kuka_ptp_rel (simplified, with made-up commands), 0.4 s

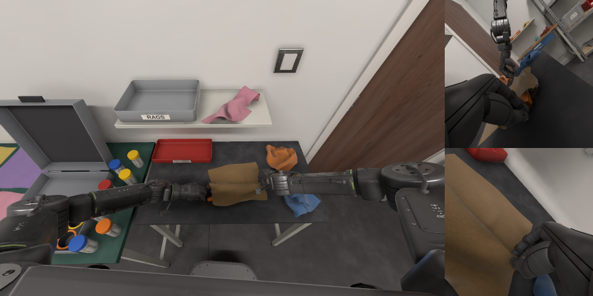R joints 67 40 -118 96 14 -43 93, 483 -154 22, -3 -1 -100, 98 21 -3, 0, tips 14 37 102, 18 47 105, 3 45 104, -10 42 102, -24 44 92. L joints 37 48 -87 83 -17 28 55, 402 105 18, 11 -46 -88, -20 86 -47, 0, tips 12 -36 105, 18 -43 106, 3 -42 105, -10 -42 102, -23 -44 92. Torso joints 844. Base. Camera 130 5 708, 63 4 -78, 6 -100 0

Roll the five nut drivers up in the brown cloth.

L: PTP_REL {A1 0.78, A2 -1.55, A3 -0.66, A4 -0.07, A5 -0.33, A6 -1.45, A7 0.91}
